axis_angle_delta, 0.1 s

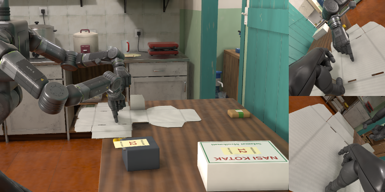R 482 -18 14, 15 1 -99, 1 100 1, 68, tips 13 -11 123, 13 101 124, 6 44 73, -10 41 64, -21 39 58. L 506 117 97, 5 -22 -97, -20 95 -22, 29, tips 16 -16 107, 16 -77 108, 6 -44 74, -10 -41 66, -21 -39 60. Base. Camera 505 -1779 543, 6 97 -24, 100 -7 -1

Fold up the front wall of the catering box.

right position: -0.1 -0.3 -1.7; rotation: -0.64 0.77 -0.05 1.0; gripper: 6.5; thumb: 0.2 0.3 0.1; index: 0.1 -0.1 0.1; middle: 0.0 0.0 0.0; ring: 0.0 0.0 0.0; little: 0.0 0.0 0.0
left position: -5.2 -0.4 -1.3; rotation: -0.11 -0.07 0.99 10.2; gripper: 2.9; thumb: 0.0 0.0 0.0; index: 0.0 0.0 0.0; middle: 0.0 0.0 0.0; ring: 0.0 0.0 0.0; little: 0.0 0.0 0.0
base: 0.0 0.0 0.0
